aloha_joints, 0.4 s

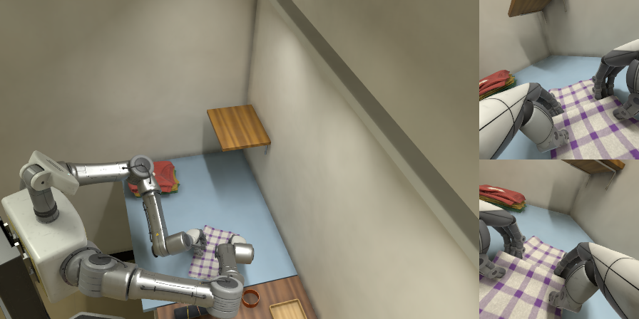R joints 68 61 -94 100 86 -17 17, 650 -194 819, -14 25 -96, 78 63 5, 35, tips 15 26 134, 25 75 135, 6 79 135, -11 79 132. L joints 79 9 -101 98 43 -99 165, 574 -111 819, 24 -16 -96, -70 -71 -6, 30, tips 15 -30 133, 24 -74 134, 6 -77 135, -11 -81 132. Torso joints 716. Base. Camera -132 -1042 2435, 50 54 -68, 77 -63 7
[1.373, 0.160, -1.771, 1.713, 0.742, -1.720, 2.879, 0.29, 0.015, -0.030, 0.133, 0.024, -0.074, 0.134, 0.006, -0.077, 0.135, -0.011, -0.081, 0.132, 1.185, 1.070, -1.634, 1.754, 1.507, -0.300, 0.293, 0.34, 0.015, 0.026, 0.134, 0.025, 0.075, 0.135, 0.006, 0.079, 0.135, -0.011, 0.079, 0.132, 0.716, 0.000, 0.000, 0.000]

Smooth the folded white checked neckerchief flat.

[1.365, 0.162, -1.769, 1.713, 0.737, -1.706, 2.884, 0.39, 0.014, -0.023, 0.135, 0.025, -0.078, 0.135, 0.006, -0.078, 0.135, -0.012, -0.080, 0.132, 1.185, 1.067, -1.635, 1.748, 1.533, -0.311, 0.278, 0.40, 0.014, 0.023, 0.135, 0.025, 0.079, 0.136, 0.006, 0.080, 0.135, -0.011, 0.080, 0.131, 0.716, 0.000, 0.000, 0.000]
